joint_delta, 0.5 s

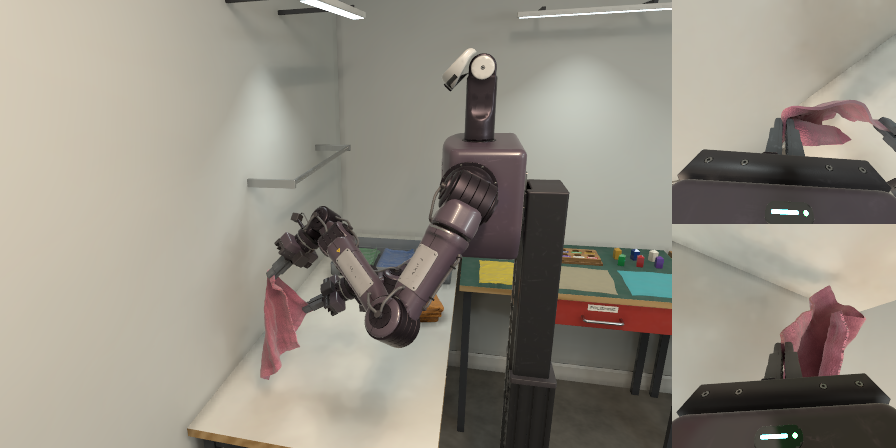R joints 11 11 -65 94 53 -40 -13, 521 18 1035, 87 7 -49, -26 90 -35, 3. L joints 28 27 -43 114 2 -91 -1, 574 128 1186, 70 18 -69, -44 -66 -61, 4. Torso joints 940. Base. Camera 76 1249 1713, 26 -92 -31, -97 -26 -4

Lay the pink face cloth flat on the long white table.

R533580500571453415413497 L465493536507457530422496 B500500500
